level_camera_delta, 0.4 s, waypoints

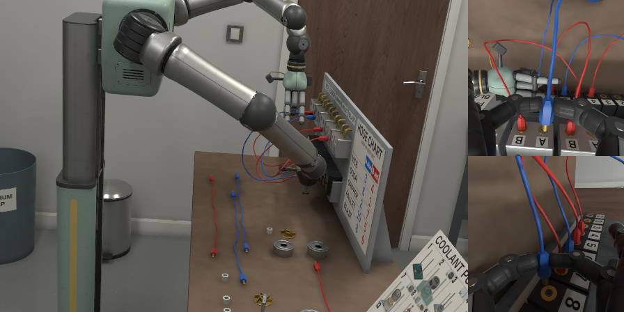R 308 738 1889, 5 48 87, -2 -87 49, 8, tips 0 -16 129, 23 78 145, 0 9 128, -23 84 143. L 239 534 1909, 3 100 -5, 0 5 100, 7, tips 0 15 127, 23 -88 141, 0 -10 130, -23 -87 141. Base. Camera 818, 3 34 94, 100 -9 0

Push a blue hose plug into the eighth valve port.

R508497500500500500492t500517489i500500500m500476483r500505497 L500500500500500500493t500486493i500500500m500526480r500500500 B500500500
